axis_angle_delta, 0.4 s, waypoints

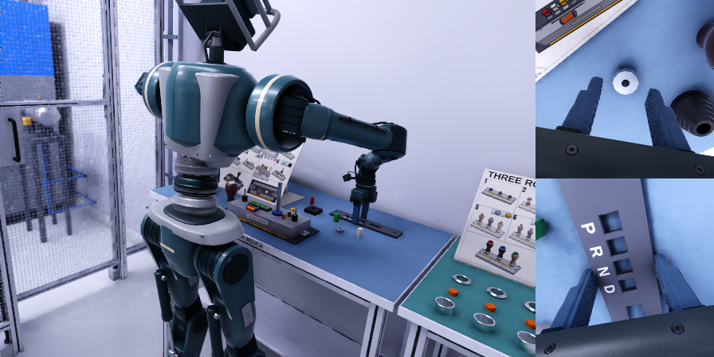R 543 -226 14, 0 -1 -100, 100 1 0, 58. L 335 313 50, 0 -1 -100, -74 -67 1, 45. Base. Camera -655 -759 540, 74 60 -30, 65 -76 8

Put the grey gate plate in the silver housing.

right position: -1.6 2.0 4.8; gripper: 4.8
left position: 0.0 0.0 0.0
